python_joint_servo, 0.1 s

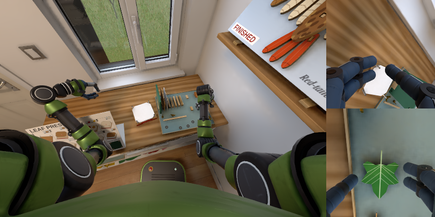R joints 4 16 91 -36 -89 -119, 585 -318 840, 0 1 -100, -34 94 1, 66, tips 0 -42 145, 12 41 147, -12 41 146. L joints 44 19 119 68 -97 132, 532 419 1075, 46 -23 -86, 66 -56 50, 12, tips 0 15 145, 12 -14 146, -12 -14 146. Torso joints 607. Base. Head 1 59. Camera 102 2 1598, 52 0 -85, 1 -100 0
right.servo_j([0.068, 0.284, 1.588, -0.622, -1.552, -2.075])
right.gripper.move(0.066)
right.move_thumb(0.000, -0.042, 0.145)
right.move_index(0.012, 0.041, 0.147)
right.move_middle(-0.012, 0.041, 0.146)
left.servo_j([0.763, 0.329, 2.070, 1.191, -1.690, 2.298])
left.gripper.move(0.012)
left.move_thumb(0.000, 0.015, 0.145)
left.move_index(0.012, -0.014, 0.146)
left.move_middle(-0.012, -0.014, 0.146)
torso.move(0.607)
base.move(0.000, 0.000, 0.000)
head.move(0.009, 1.022)

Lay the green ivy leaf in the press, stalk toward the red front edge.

right.servo_j([0.069, 0.279, 1.565, -0.622, -1.529, -2.059])
